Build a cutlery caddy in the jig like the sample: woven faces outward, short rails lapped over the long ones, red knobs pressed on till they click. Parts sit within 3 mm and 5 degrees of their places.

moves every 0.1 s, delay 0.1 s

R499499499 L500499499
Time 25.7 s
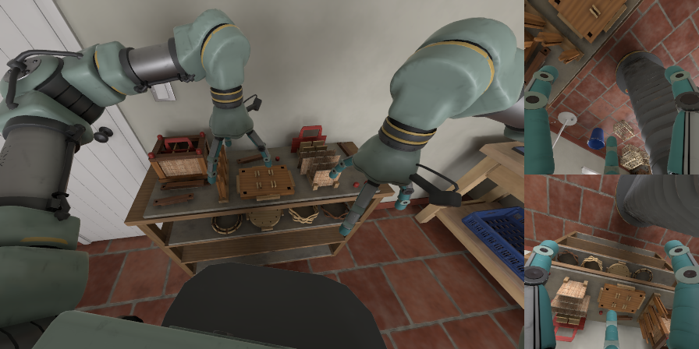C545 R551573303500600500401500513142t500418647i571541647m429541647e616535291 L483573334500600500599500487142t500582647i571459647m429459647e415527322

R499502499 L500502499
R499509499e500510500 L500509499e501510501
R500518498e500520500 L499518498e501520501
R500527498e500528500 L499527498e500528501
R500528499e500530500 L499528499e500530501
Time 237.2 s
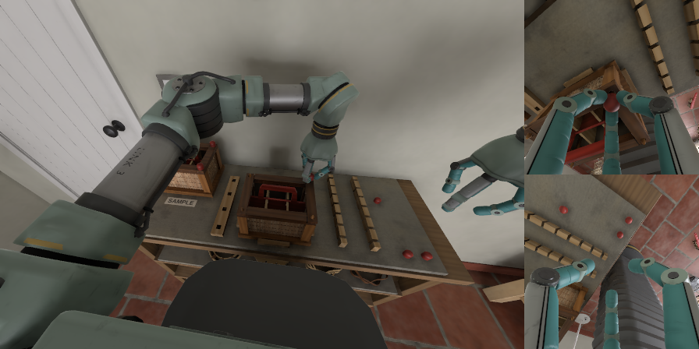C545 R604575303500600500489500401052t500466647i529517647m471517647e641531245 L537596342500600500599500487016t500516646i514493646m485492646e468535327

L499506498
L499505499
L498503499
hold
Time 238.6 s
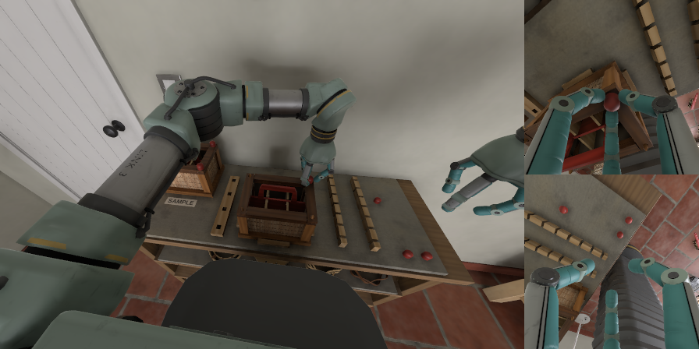C545 R604575303500600500489500401052t500466647i529517647m471517647e641531245 L537598342500600500599500487025t500520646i517491647m481490646e468537327

hold
Lt500502501
L499498498
L499493498
L499487498
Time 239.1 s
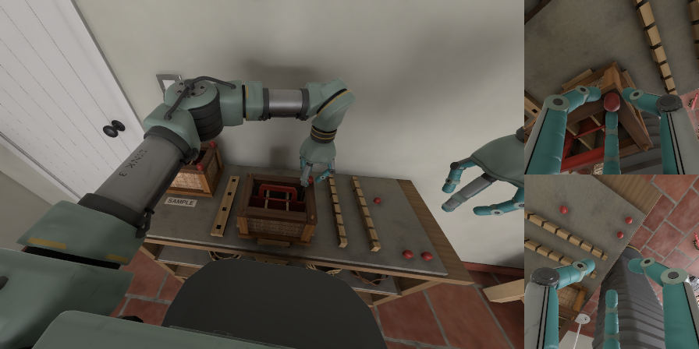C545 R604575303500600500489500401052t500466647i529517647m471517647e641531245 L537598342500600500599500487034t500525647i522488647m479488646e468537327

L499484498
L498484498
L498489498
hold
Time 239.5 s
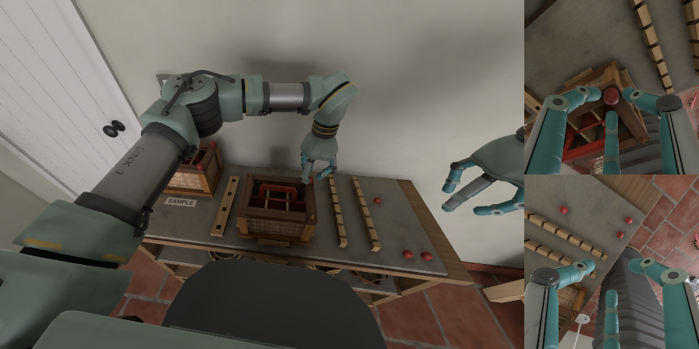C545 R604575303500600500489500401052t500466647i529517647m471517647e641531245 L537594342500600500599500487034t500525647i522488647m479488646e468534327

hold
hold
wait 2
Lt500494500i495502500m503502501
hold
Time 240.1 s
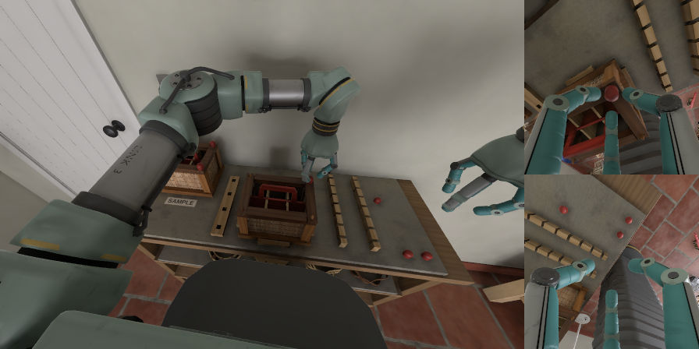C545 R604575303500600500489500401052t500466647i529517647m471517647e641531245 L537593342500600500599500487034t500525647i522488647m479488646e468533327

Lt500494500i495503500m504502500
Lt500494500i495503500m505503500
Lt500494500i495503500m505503500
Lt500494500i495503500m505503500
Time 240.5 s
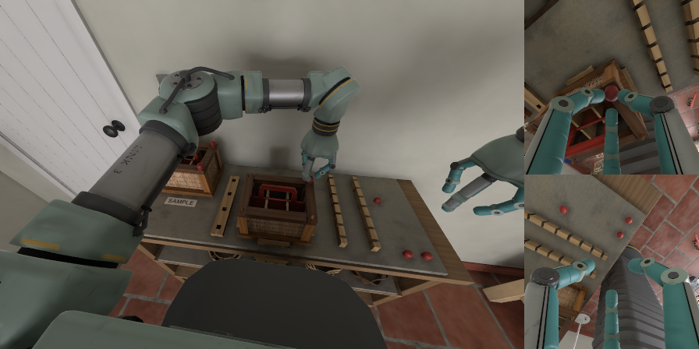C545 R604575303500600500489500401052t500466647i529517647m471517647e641531245 L537593342500600500599500487021t500517647i516491647m483490647e468533327

Lt500494500i495503500m505503500
Lt500494500i495503500m505503500
Lt500494500i495503500m505503500
Lt500494499i495503499m505503499
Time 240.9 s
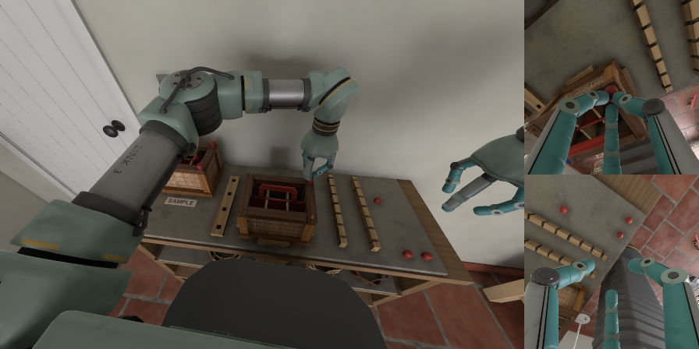C545 R604575303500600500489500401052t500466647i529517647m471517647e641531245 L537593342500600500599500487007t500510647i510494647m489494647e468533327

Lt500495499i495503499m506503499
Li495503500m505503500
L499500499i497502499m503502499
L498502498t500495498i494504497m505503497
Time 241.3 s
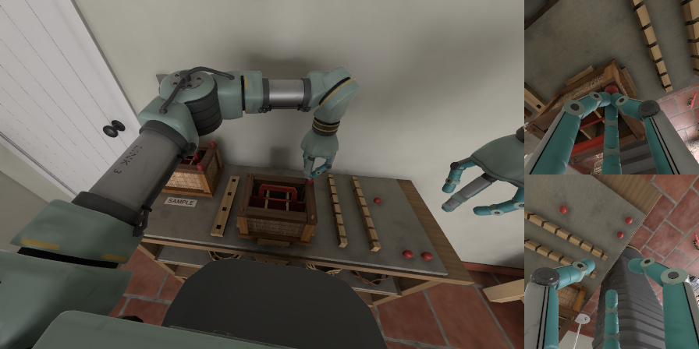C545 R604575303500600500489500401052t500466647i529517647m471517647e641531245 L537593342500600500599500487000t500507647i507495648m493495648e468533327

L498504498t500494497i494504496m506504496
L498506498
L498509498
L498512498t500483491i481511487m519511487
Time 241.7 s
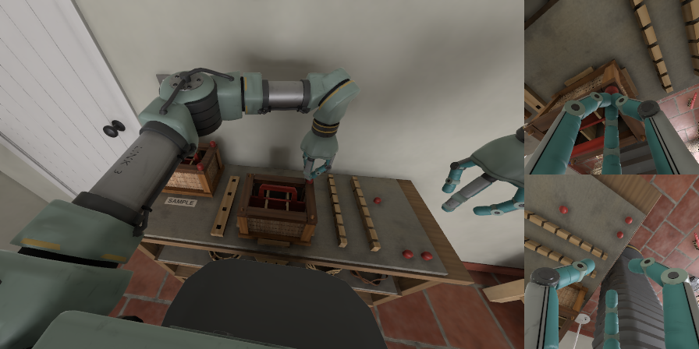C545 R604575304500600500489500401052t500466647i529517647m471517647e641531245 L537594342500600500599500487000t500506647i506496647m493496647e468533327

L498513498t500473481i469518472m531518472
Lt500467475i463522462m537521462
L498511499i464522463
L498508499i465522464m535521464
L498505498
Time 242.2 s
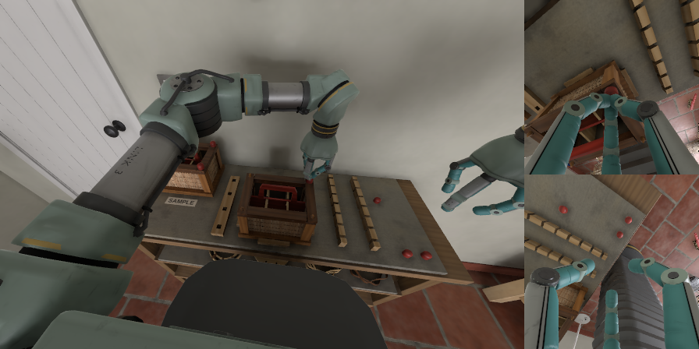C545 R604575304500600500489500401052t500466647i529517647m471517647e641531246 L537594343501600501599500487000t500504646i505496646m495496646e468534328

L498502498
L498501498t500470476
hold
hold
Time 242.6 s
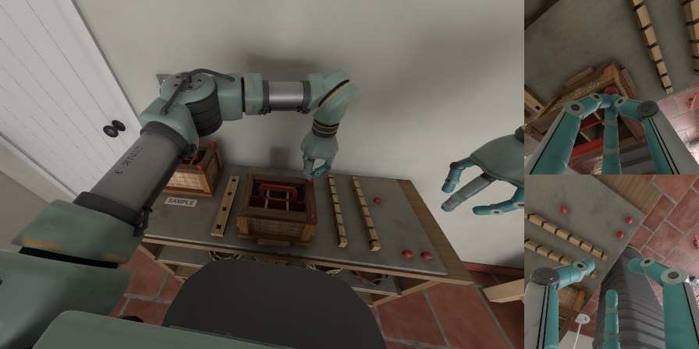C545 R604575304500600500489500401052t500466647i529517647m471517647e640531246 L537594342500600500599500487000t500504646i505496646m495496646e468534327

R499505497500501500500t500505500i496498500m503498500 L497493498t500470477i465521465
R500515497500502500500i496497500m504498500 L495486498t500480485i474516477m526516477
R502533495500504500500t500505500i496497500m504498500 L486476497t500500496i495505493m505504493
R504547493500505500500t500505500i496497500m504498500 L474472496t500515500i511495500m489495500
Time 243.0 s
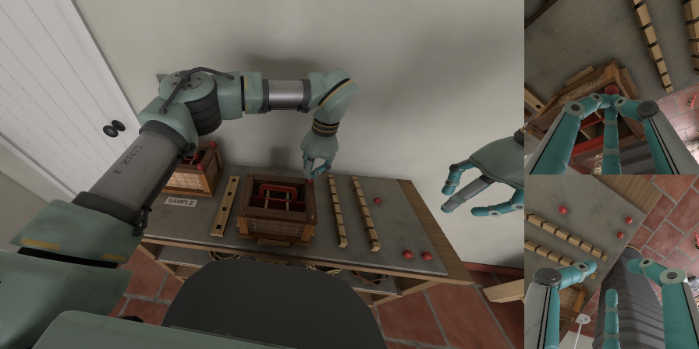C545 R604577303500600500488500401046t500469647i527516647m473515647e641532245 L537593342500600500599500487000t500504646i505495646m495496646e468532327

R505559491500506500500t500502499i498499499m502499499 L456475494t500516501i513493501m488493501
R505565491500507500500t500505498i494497498m506497498 L442482492t500513502
R505567491500508500500t500502500i498499500m501499500 L433488491i507496502e437497504
R506567491500508500500t500504499i495497499m505497499 L431491491
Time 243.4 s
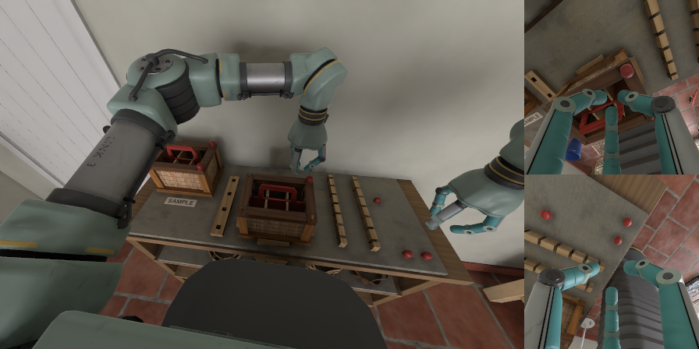C545 R606595301500600500481500402037t500474646i523513646m477513646e643541242 L525585341500600500599500487021t500520646i516491646m485491646e455527327

R506561492500507500500t500506498i493496497m507496497 L431493491
R505553492501506500500t500500501i499500500m501500500 L431493491m499500500
R504539494501504500500t500497502i503502502m497502502e500509499 L431493491
R502526495501503500500 L431493490
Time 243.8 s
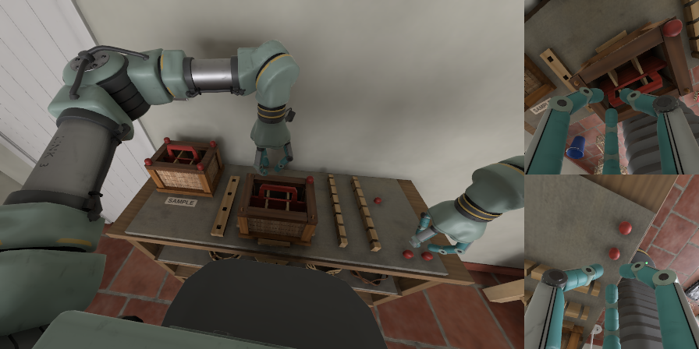C545 R609617299500600500473499404025t500479645i517510644m483510644e644549239 L502582338500600500599500487026t500521647i518489647m482490647e432526326

R500512498 L431492490
Rt500499500 L431493491
R499500499 L431493491
L431493491
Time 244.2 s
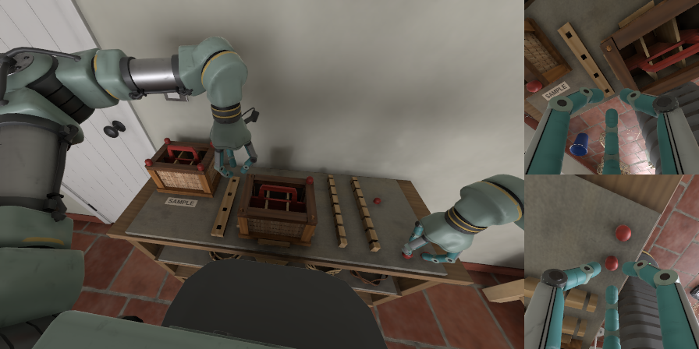C545 R610625298499600500470500404035t500475647i522513647m478513647e645551238 L479581335500600500599500487026t500521647i518489647m482490647e410526320

L431493491
L431493491
L431493491
L432493491
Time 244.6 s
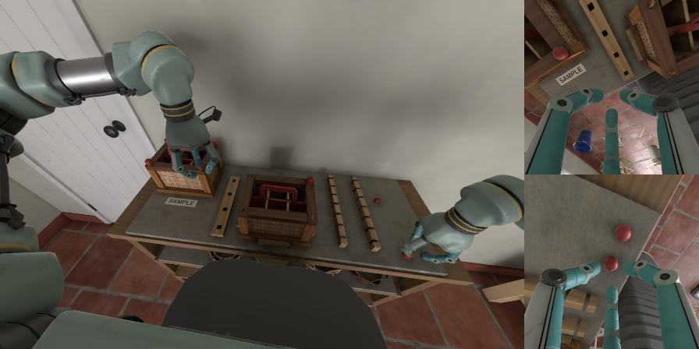C545 R610625298499600500470500404035t500474647i522513647m478513647e645551238 L456579332500600500599500487026t500521647i518489647m482490647e390526307

L432492491
L433492491
L439493492
L447495492
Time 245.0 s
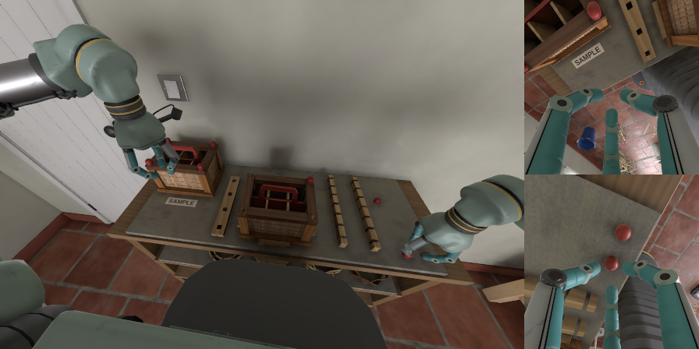C545 R610625298499600500470500404035t500474647i522513647m478513647e645551238 L433576330500600500599500487026t500521647i518489647m482490647e375529291

L461496494
L474497496
L487498498
L495498499
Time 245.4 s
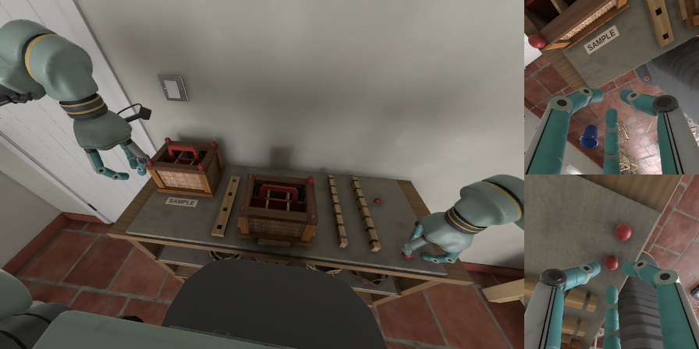C545 R610624298500600500470500404035t500474647i522513647m478513647e645551238 L418575328500600500599500487026t500521647i518489647m482490647e368532281

hold
hold
hold
hold
hold
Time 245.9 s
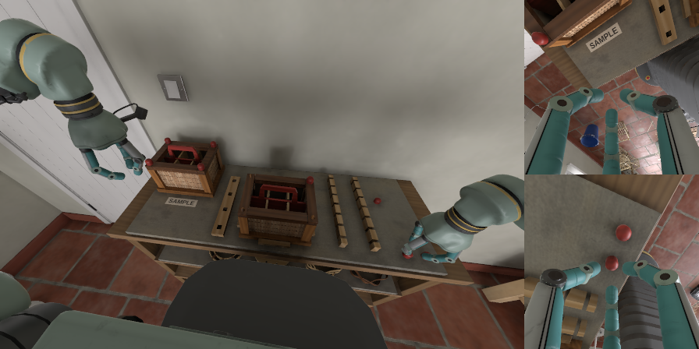C545 R610625298500600500470500404035t500474647i522513647m478513647e645551238 L416575328500600500599500487026t500521647i518489647m482490647e367532280

L501499499
hold
hold
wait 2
R500504499
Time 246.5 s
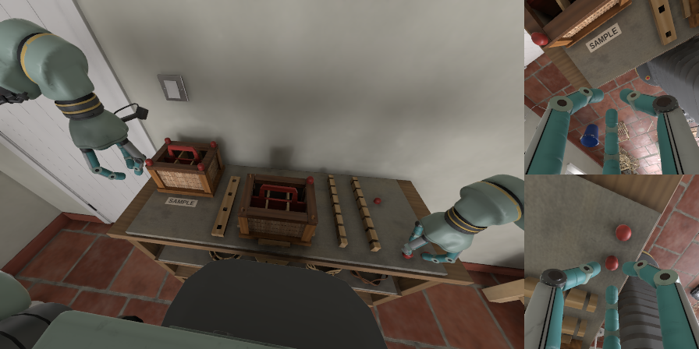C545 R610625298500600500470500404035t500474647i522513647m478513647e645551238 L417575328500600500599500487026t500521647i518489647m482490647e367532281

R500509499
R500517499
R500520499
R500519499
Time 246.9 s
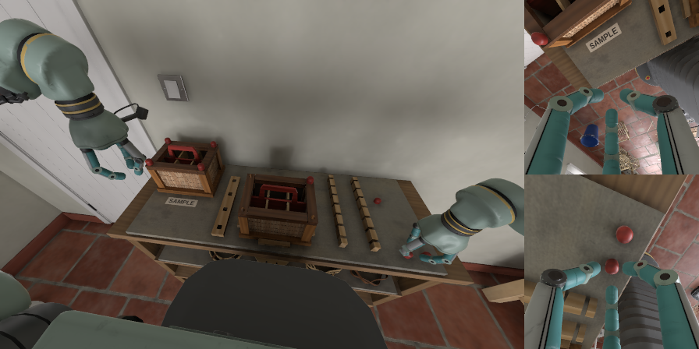C545 R610628298500600500470500404035t500474647i522513647m478513647e645551239 L417575328500600500599500487026t500521647i518489647m482490647e367532281

R500514499
R500508499
hold
hold
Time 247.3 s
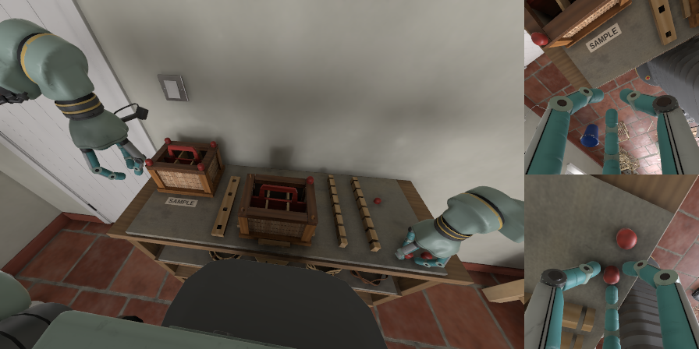C545 R610633298500600500470500404035t500474647i522513647m478513647e645553240 L417575328500600500599500487026t500521647i518489647m482490647e367532281

hold
Rt500505500i496497500m504497500
Rt500506500i495497500
Rm505497500
Rt500506500i495497500m505497500
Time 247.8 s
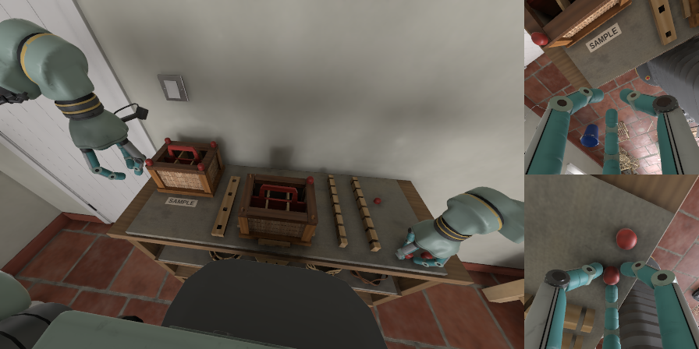C545 R610634298500600500470500404027t500479647i519511647m481511647e645553240 L417575328500600500599500487026t500521647i518489647m482490647e367532281

Rt500506500i495497500m505497500
Rt500506500i495497500m505497500
Rt500501499i498499499m502499499
Rt500505497i493496496m507496496
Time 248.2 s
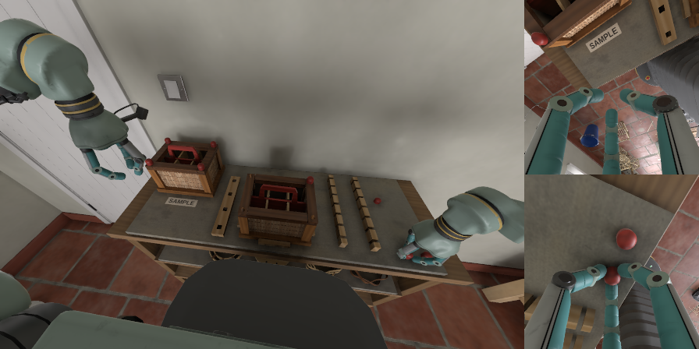C545 R610633298500600500470500404019t500484648i516509648m484509648e645553240 L417575328500600500599500487026t500521647i518489647m482490647e367532281

Rt500509495i488493493m512493493
Rt500512495i485491492m514492492
Rt500511495
hold
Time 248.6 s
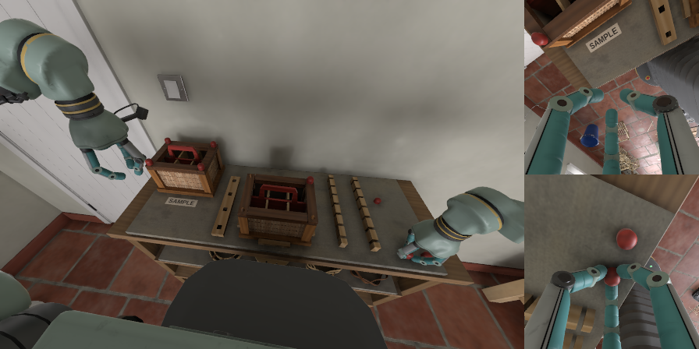C545 R610634298500600500470500404016t500484646i514508646m486508646e645553240 L417575328500600500599500487026t500521647i518489647m482490647e367532281

Ri487493493
hold
hold
R500491499
R498483500
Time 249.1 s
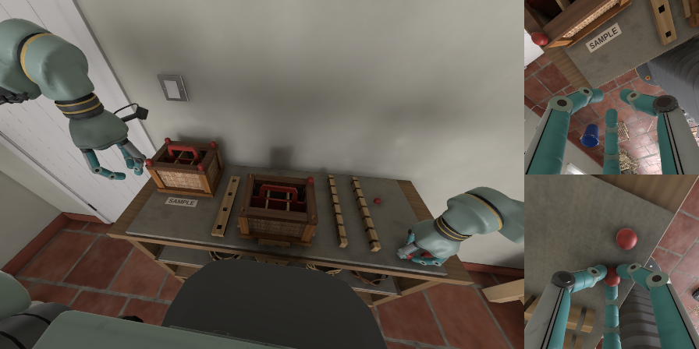C545 R610634298500600500470500404016t500484646i514508646m486508646e645553240 L417575328500600500599500487026t500521647i518489647m482490647e367532281

R487470502
R474462503
R457459505e494483530 Le502500502
R446462507
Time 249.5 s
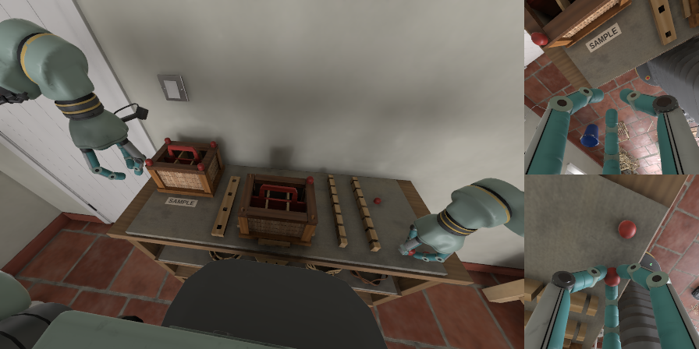C545 R607626299500600501470500405016t500485646i514508646m486508646e644551241 L417575328500600500599500487026t500521647i518489647m482490647e367532281

R440466508
R438468509499500500500
R438469508
R437469508
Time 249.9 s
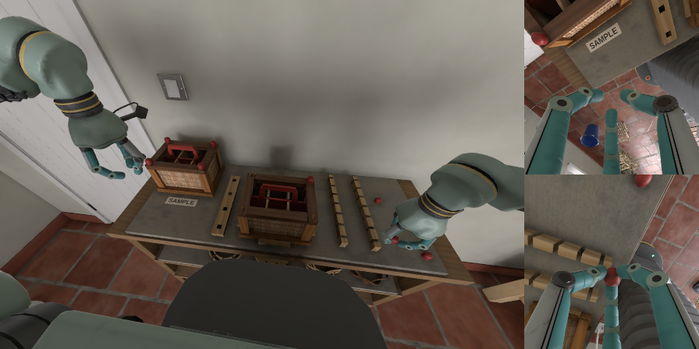C545 R588613302500600500470500404016t500485646i514508646m486508646e641544256 L417574328500600500599500487026t500521647i518489647m482490647e367532281

R437469509
R437469509e461477557
R437469509
R438469508
